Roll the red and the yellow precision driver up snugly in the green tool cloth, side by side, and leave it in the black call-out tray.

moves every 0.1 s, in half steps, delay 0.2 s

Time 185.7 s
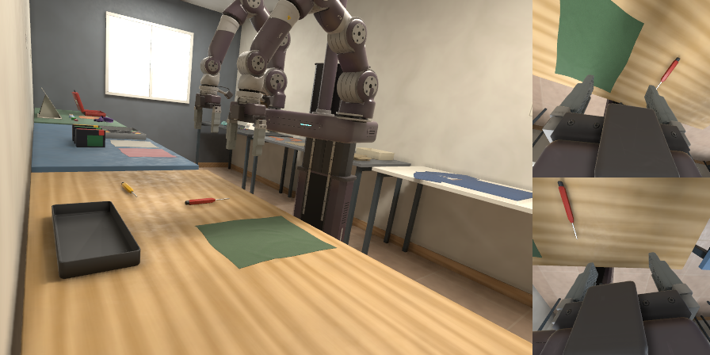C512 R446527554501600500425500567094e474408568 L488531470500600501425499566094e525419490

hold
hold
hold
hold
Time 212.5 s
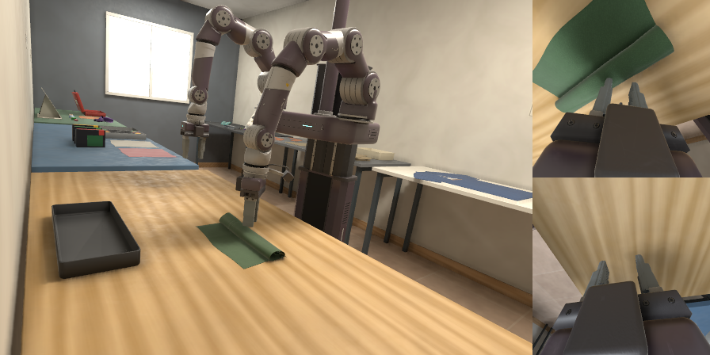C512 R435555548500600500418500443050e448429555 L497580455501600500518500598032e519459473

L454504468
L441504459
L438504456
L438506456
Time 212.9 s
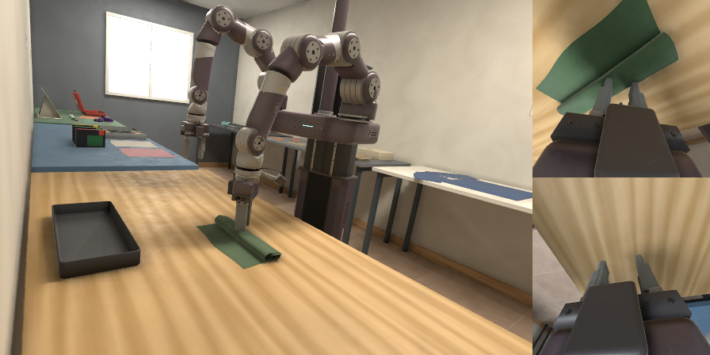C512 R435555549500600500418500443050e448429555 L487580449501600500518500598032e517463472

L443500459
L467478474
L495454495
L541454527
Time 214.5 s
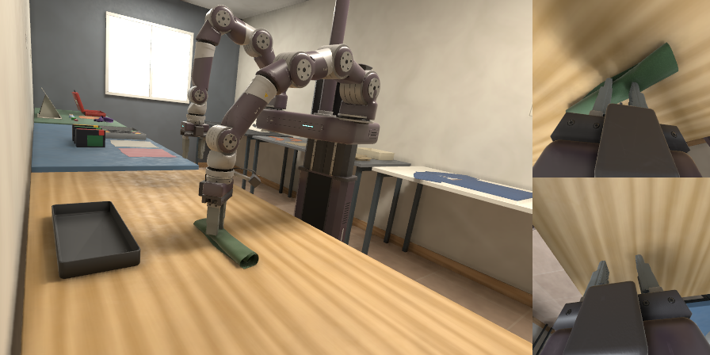C512 R435555549500600500418500443050e448429555 L470580437501600501518499598032e513477470

L490454492498502502500
L505454503498518502500
L514474509500538500534
L516486512500552500500
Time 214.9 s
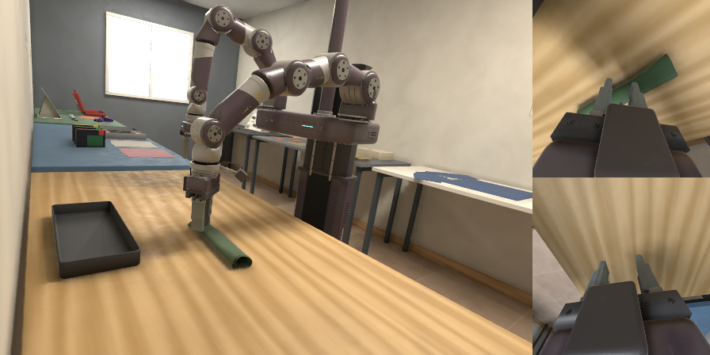C512 R435555549500600500418500443050e448429555 L468573436500600500527500596032e512475470

L518488510500556500500
L516488510500558500500
L516488510500558498500
L516488512500554498500
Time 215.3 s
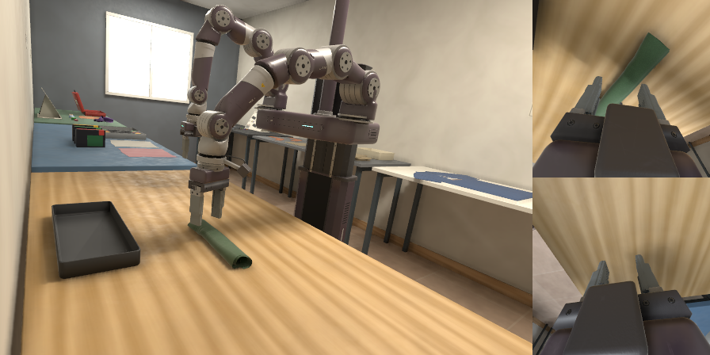C512 R435555548500600500418500443050e448429555 L470571437500600500559500581066e513469470

L514488509500548500500
L509492506500528500500
L505498503500510500500
hold
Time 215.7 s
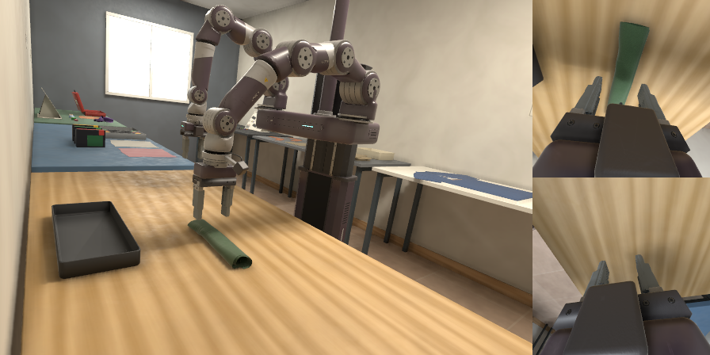C512 R435555549500600500418500443050e448429555 L473569439500600500582500558066e514465471

hold
L506520501500498500497
L512544503
L512556503500498500500
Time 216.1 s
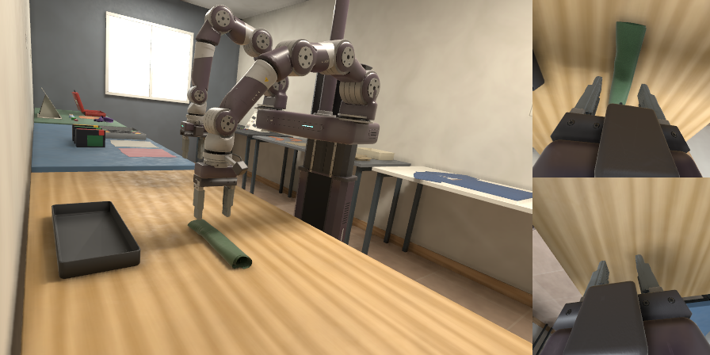C512 R435555549500600500418500443050e448429555 L473571439500600500582500557065e514466471

L506550501
L504540501
L503530503
L503518503
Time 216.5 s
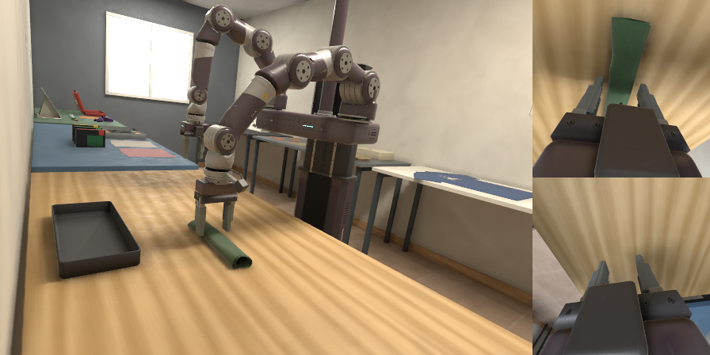C512 R435555548500600500418500443050e448429555 L474582439501600500581499558063e513476470

L500504500500500502497
hold
L502498500500500500497
hold
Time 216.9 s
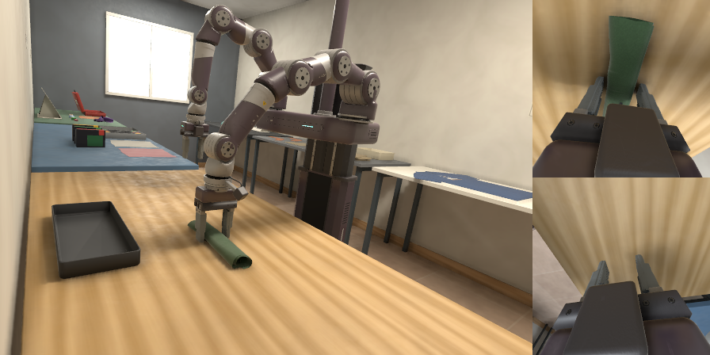C512 R435555549500600500418500443050e448429555 L474584439500600500581500558060e514478470

L502498500500500500497
hold
L502498500500500500497
hold
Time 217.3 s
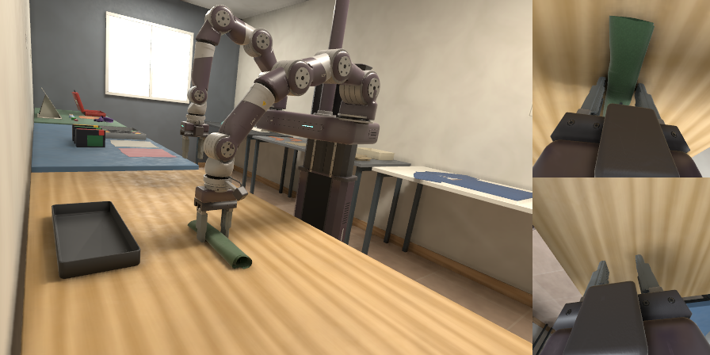C512 R435555549500600500418500443050e448429555 L474584439500600500581500558055e513478470

L502498500500500500497
hold
L504498501500500500497
hold
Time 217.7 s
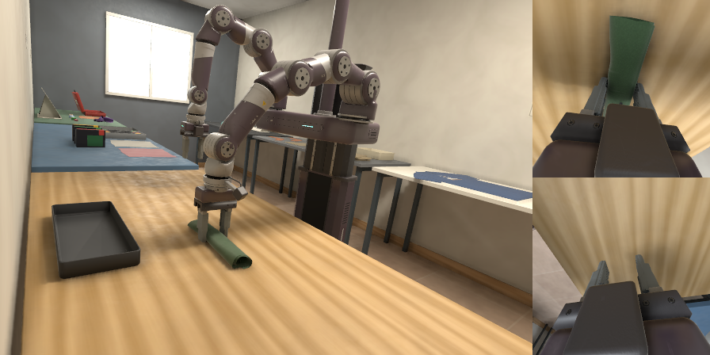C512 R435555549500600500418500443050e448429555 L474584439501600500581499558049e513478470

L502498502500500502497
hold
L502498500500500500497
hold
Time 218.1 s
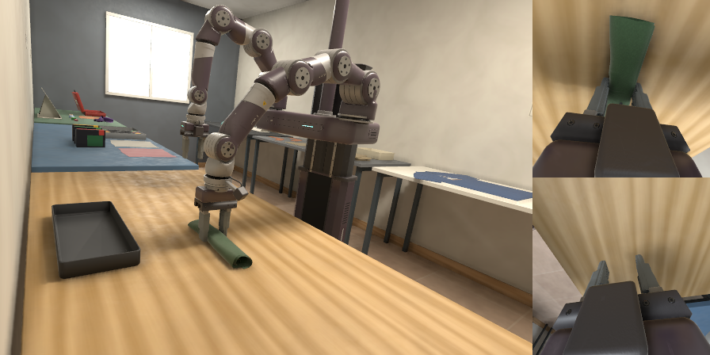C512 R435555549500600500418500443050e448429555 L474584440500600500581500558041e514478470

L502498500500500500497
hold
L502498500500500500497
hold
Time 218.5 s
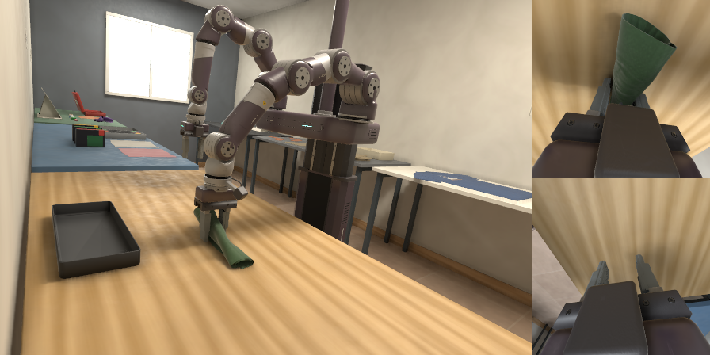C512 R435555549500600500418500443050e448429555 L474584440500600500581500558038e513478470

L502498500500500500497
hold
L502498500500500500497
hold
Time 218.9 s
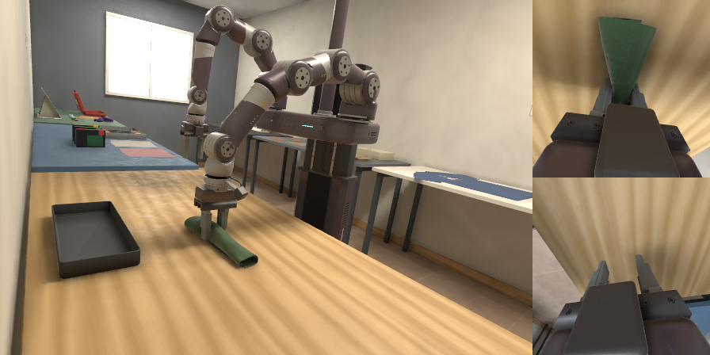C512 R435555549500600500418500443050e448429555 L474584439501600500581499558032e513478470

L504498501500500500497
hold
L502498500500500502497
hold
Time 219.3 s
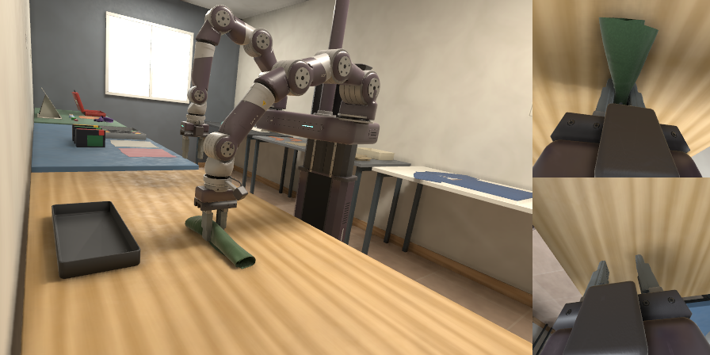C512 R435555549500600500418500443050e448429555 L474584439501600500581499558026e513478470

hold
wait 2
L502494502500500500496
L502486502
L502474500500500500505
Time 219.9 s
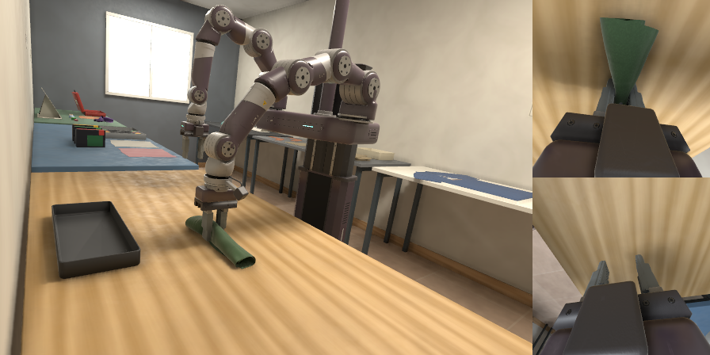C512 R435555549500600500418500443050e448429555 L474584439500600500581500558025e514477470

L504462499
L508450493500496500500
L514442484500490500500
L523434468500484498500
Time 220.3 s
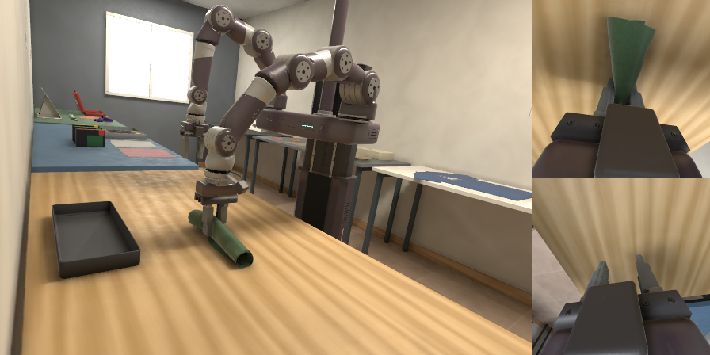C512 R435555549500600500418500443050e448429555 L475577439500600500581500559025e514470470

L535432450500480498500
L547450432500476500500
L554470420500474500500
L559488416500474500500
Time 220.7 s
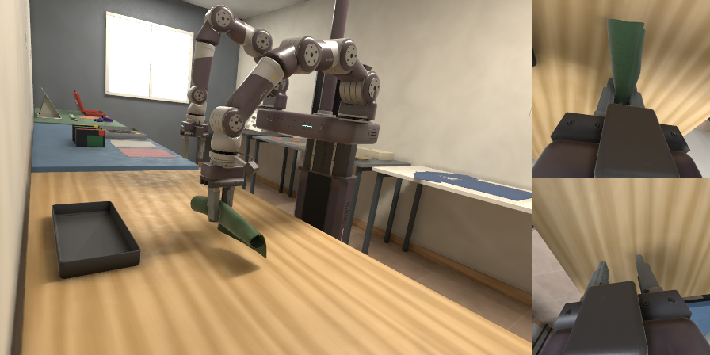C512 R435555549500600500418500443050e448429555 L481564429500600500572500570025e519461465

L559498416500474500500
L551502425498476500500
L542502439498480500500
L526500467498488500500
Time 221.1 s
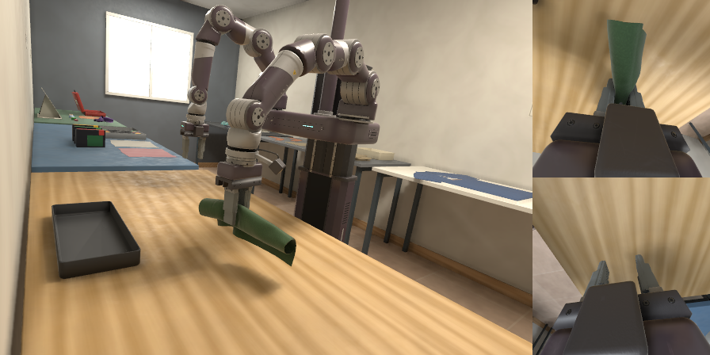C512 R435555548500600500418500443050e448429555 L491563413500600501559499581024e527466456

hold
L500496500498500500505
hold
hold
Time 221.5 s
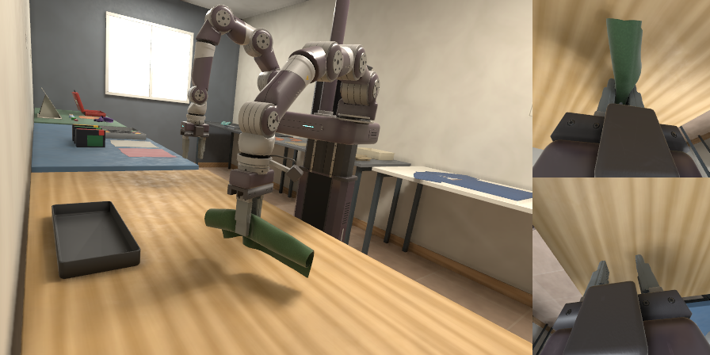C512 R435555548500600500418500443050e448429555 L495564407500600500553500585023e529468454

hold
hold
hold
B501500499
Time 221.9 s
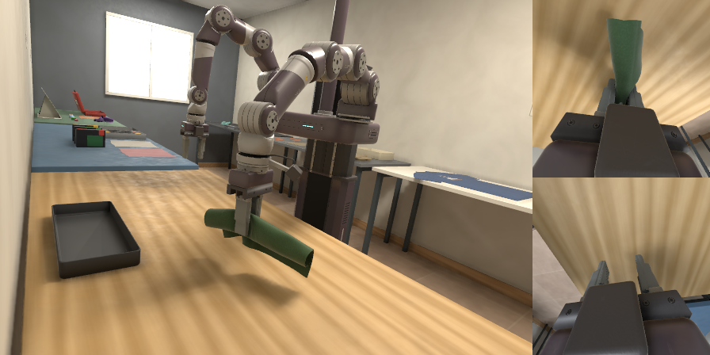C512 R435555548500600500418500443050e448429555 L495564407500600500553500585023e529468454

B502499497
B504499495
B505498493
B507498491
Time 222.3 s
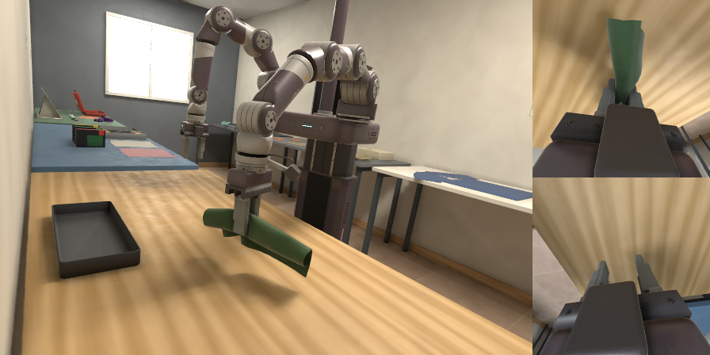C512 R435555549500600500418500443050e448429556 L493564407500600500554500584023e528468454

B508497490
B509497489
B509497488
B509497487
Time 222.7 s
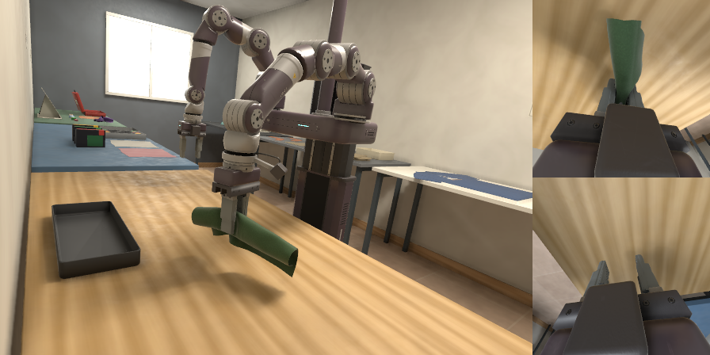C512 R431555551500600500416500446050e445429557 L485564407500600500557500582023e522468453

B510497486
B510497486
B510497487
B509497488
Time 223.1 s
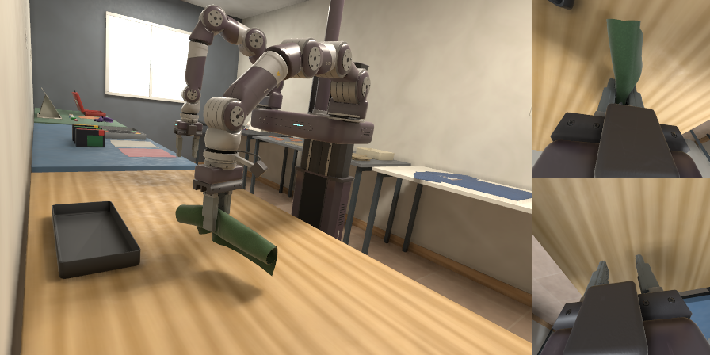C512 R427555553500600500414500449050e441429559 L476564407500600500560500580023e514468452

B509497489
B508497490
B506498491
B504498493
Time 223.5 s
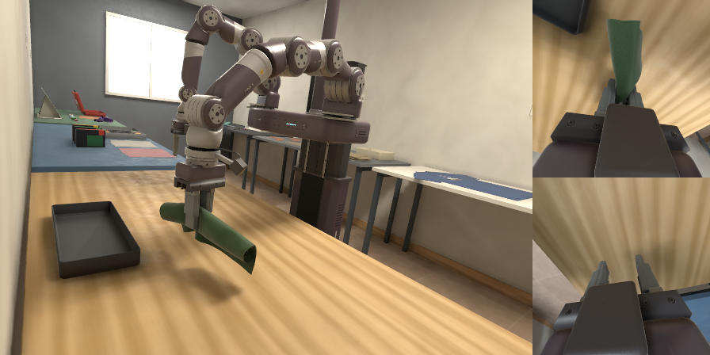C512 R424555555500600500412500452050e437429560 L468564408500600500562500578023e507468451

B503499496
B502499498
hold
B502500498
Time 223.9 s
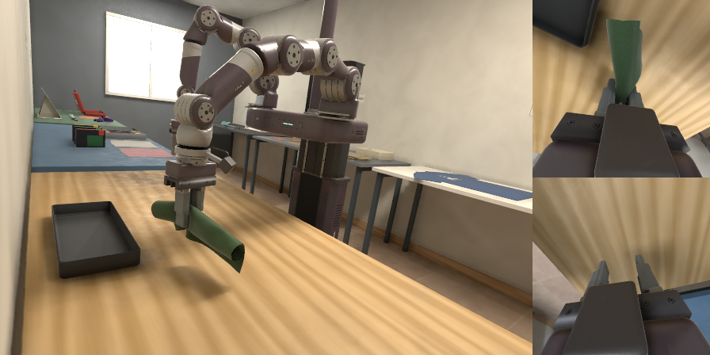C512 R422555556500600500412500453050e436429561 L464564409500600500563500577023e504468451

B503499496
B505498494
B506498492
B507498490
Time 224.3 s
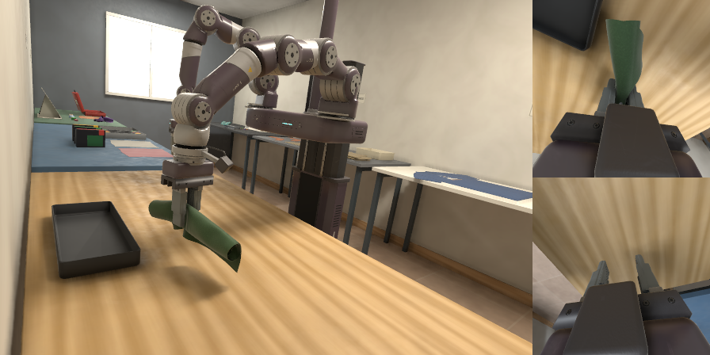C512 R421555557500600500411500454050e435429562 L461564409500600500564500577023e501468451

B508497489
B509497488
B510497487
B510497486
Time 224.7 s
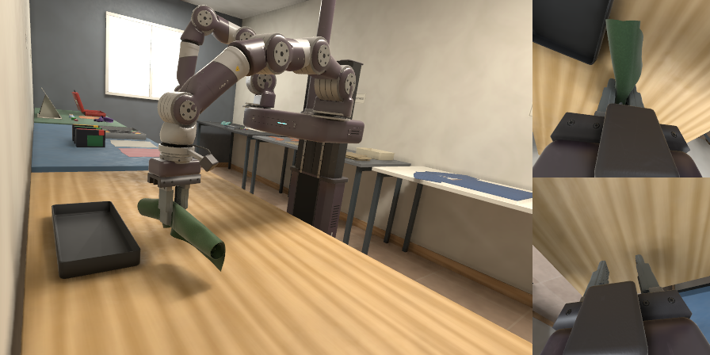C512 R418555559500600500410500457050e432429564 L454564410500600500566500575023e495468451

B510497486
B510497487
B509497488
B508497489
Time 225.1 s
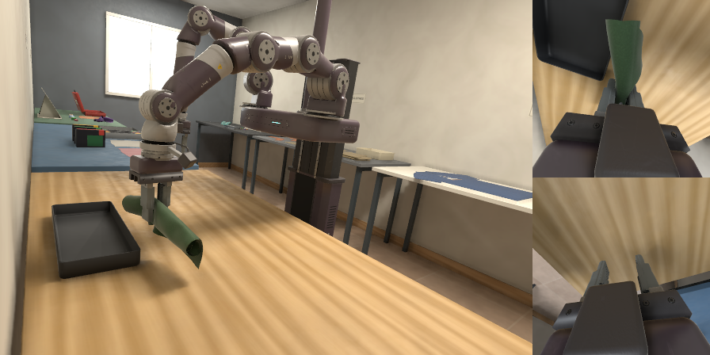C512 R414555562500600500408500461050e428429566 L443564411500600500570500572023e487468451

B507497490
B506498492
B505499494
B504499496
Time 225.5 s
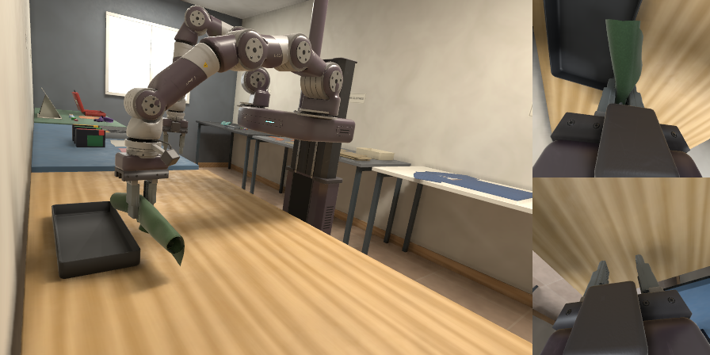C512 R411555565500600500407500463050e426429568 L436564413500600500572500570023e481468451

hold
B501499498
B501500497
B503499495
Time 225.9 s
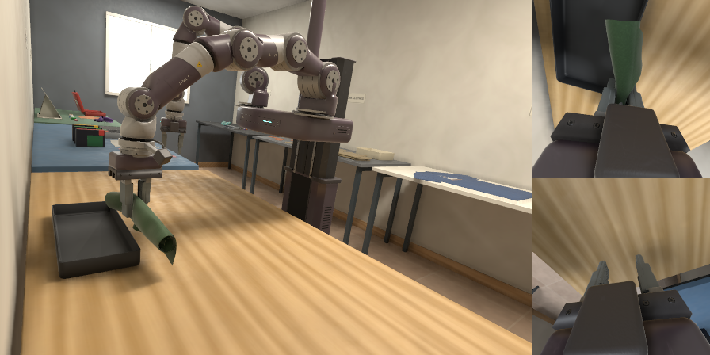C512 R410555565500600500407500464050e425429568 L434564413500600500572500569023e479468451

B505498494
B507498492
B508498490
B508497488
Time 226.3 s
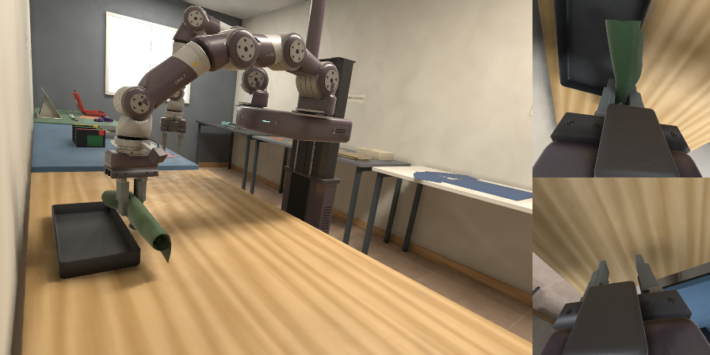C512 R409555566500600500406500466050e423429570 L430564414500600500573500568023e475468451

B509497488
B510497487
B510497487
B510496487
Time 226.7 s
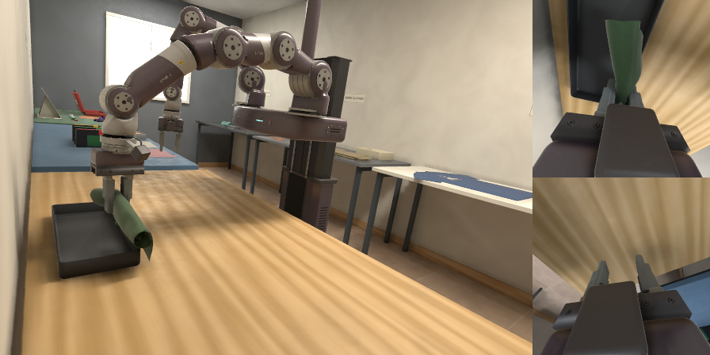C512 R405555570500600500405500469050e420429572 L421564417500600500576500565023e468468452

B510497487
B509497487
B508497489
B507497491
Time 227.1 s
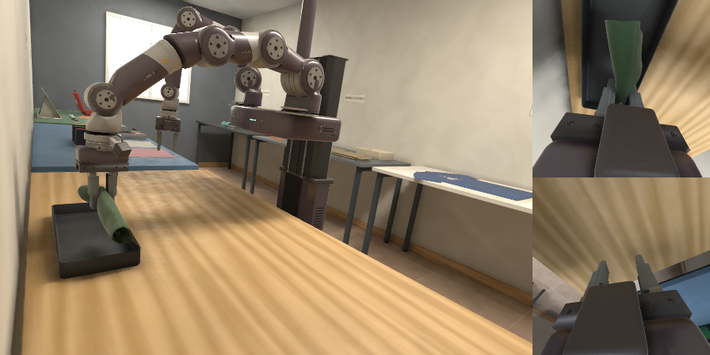C512 R402555573500600500404500473050e417429575 L412564419500600500578500562023e460468453

B506498492
B504499494
B502499496
B501500498
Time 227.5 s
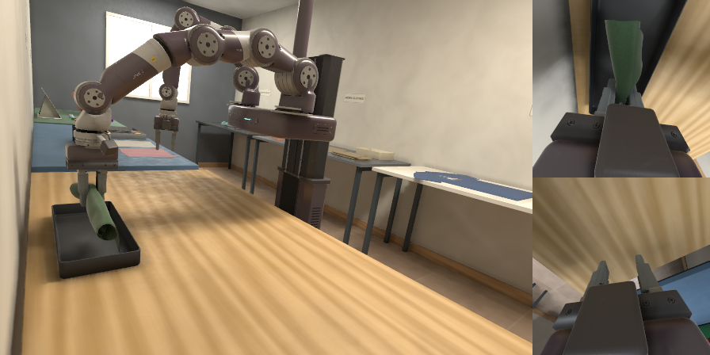C512 R400555575500600500403500475050e415429577 L406564422500600500580500560023e455468454

B502500498
B505499495
B507498491
B507497491
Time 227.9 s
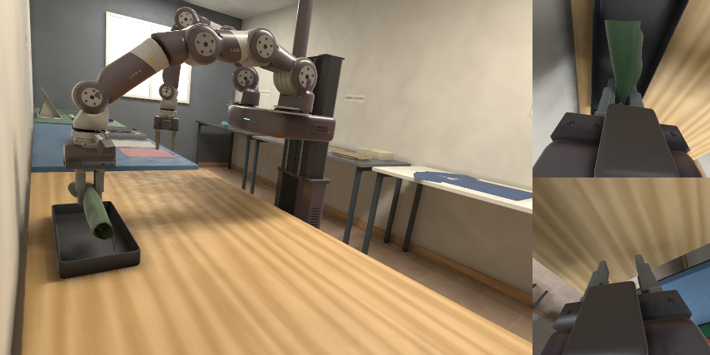C512 R400555575500600500403500476050e414429577 L405563422500600500580500560023e453468454

B504498494
hold
hold
hold
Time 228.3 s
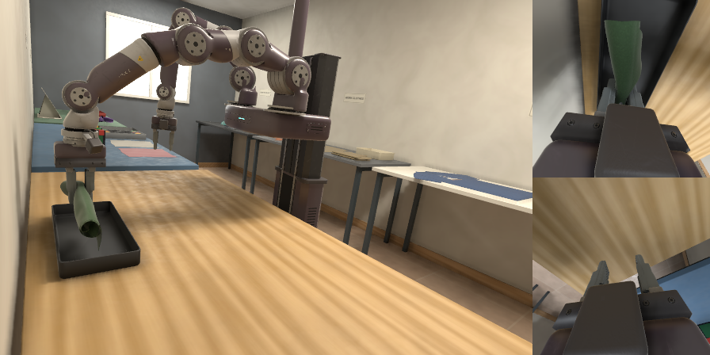C512 R398555577500600500403500478050e413429579 L400564424500600500581500558023e449468455

hold
hold
hold
hold
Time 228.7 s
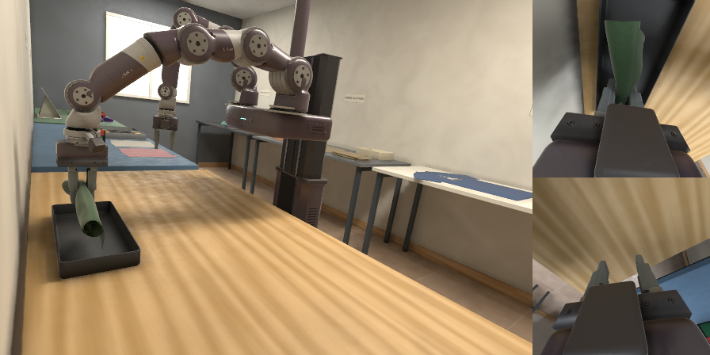C512 R398555577500600500403500478050e413429579 L400564424500600500581500558023e450468455

hold
hold
hold
hold
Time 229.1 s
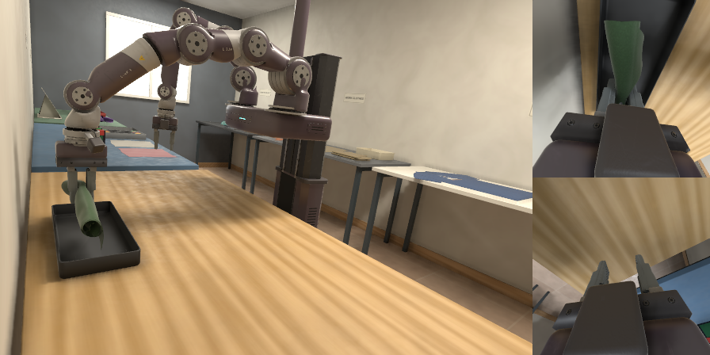C512 R398555577500600500403500478050e413429579 L400564424500600500581500558023e450468455

hold
hold
hold
hold
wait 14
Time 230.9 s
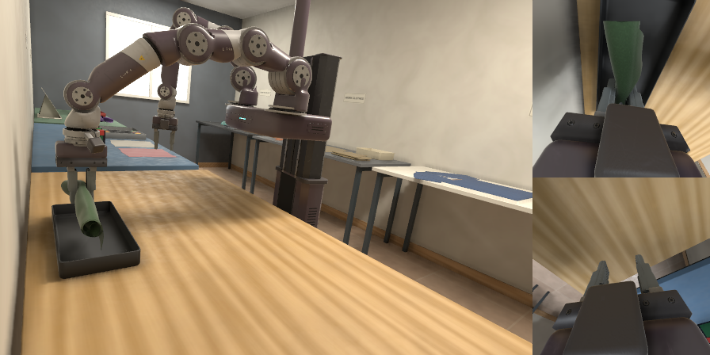C512 R398555577500600500403500478050e413429579 L400564424500600500581500558023e450468455

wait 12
L502502500
L502526502
L502550502
L507564508
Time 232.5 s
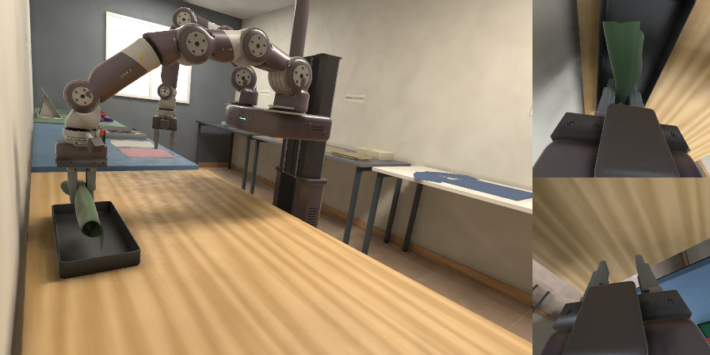C512 R398555577500600500403500478050e413429579 L400566424500600500581500558023e449470455

L514560511
L525548518
L532534523
L526524520
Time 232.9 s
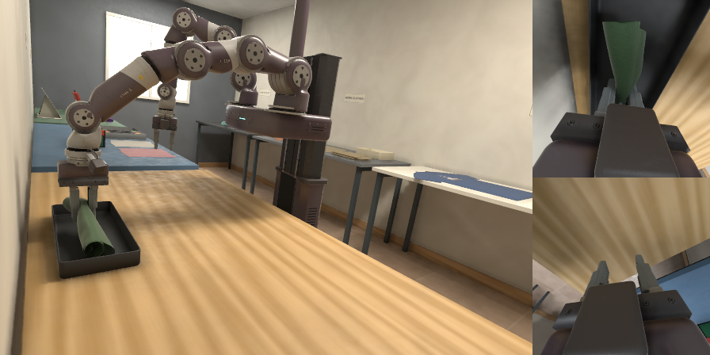C512 R398555577500600500403500478050e413429579 L402577425500600500581500558023e449478455

L519518514
L511510506
hold
hold
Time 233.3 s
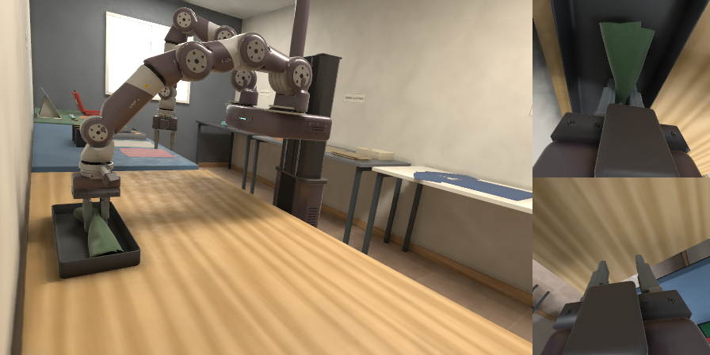C512 R398555577500600500403500478050e413429579 L406582429499600499581501558023e450477456

hold
L507504504502500498533
hold
L502500500
hold
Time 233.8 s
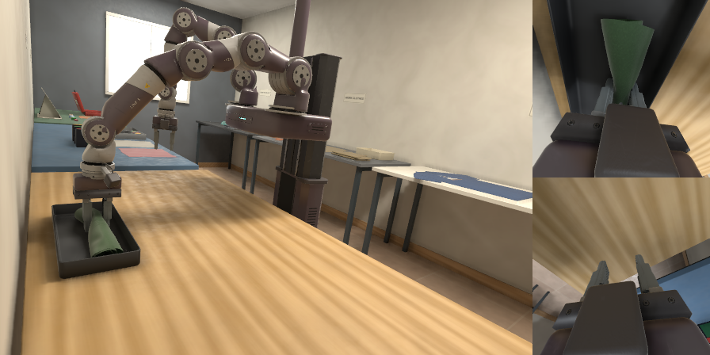C512 R398555577500600500403500478050e413429579 L407583429500600500581500558056e450478456

L502494500
L502472500
L502444500500500502538
L504422501
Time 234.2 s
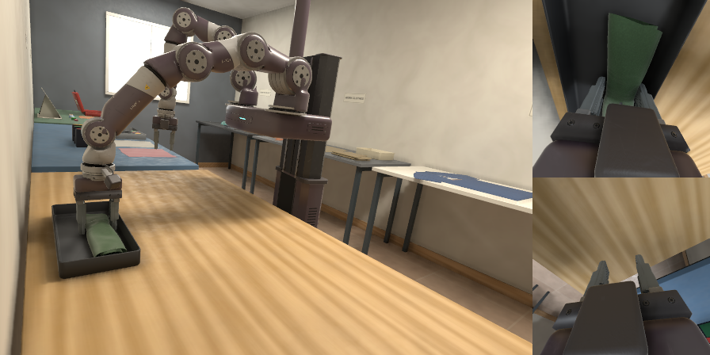C512 R398555577500600500403500478050e413429579 L407581429500600500581500558056e450476456

L507410504
L521400509
L534396515
L541406519
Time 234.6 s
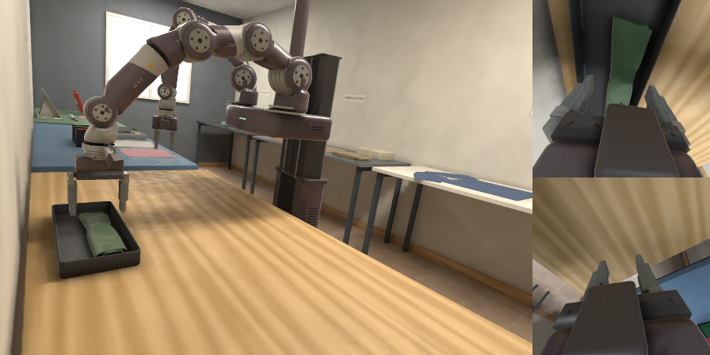C512 R398555577500600500403500478050e413429579 L408564430499600500581501558094e452458457

L542426521
L530456515
hold
hold
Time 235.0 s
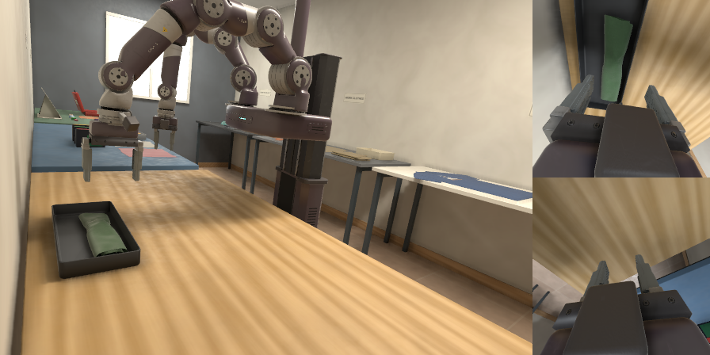C512 R398555577500600500403500478050e413429579 L415549433499600499581502559094e458442460

L502500500
hold
hold
hold
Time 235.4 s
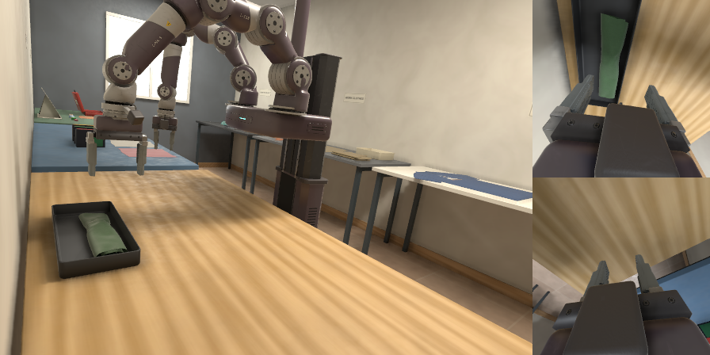C512 R398555577500600500403500478050e413429579 L416548433500600500581500558094e458442460

hold
hold
hold
hold
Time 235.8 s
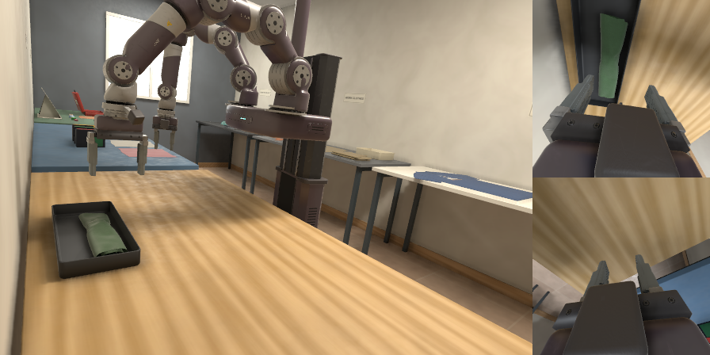C512 R398555577500600500403500478050e413429579 L416548433500600500581500558094e458442460

hold
hold
hold
hold
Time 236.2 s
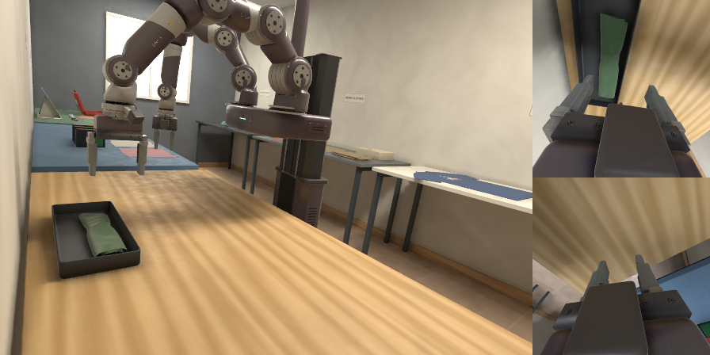C512 R398555577500600500403500478050e413429579 L416548433500600500581500558094e458442460

hold
hold
hold
hold
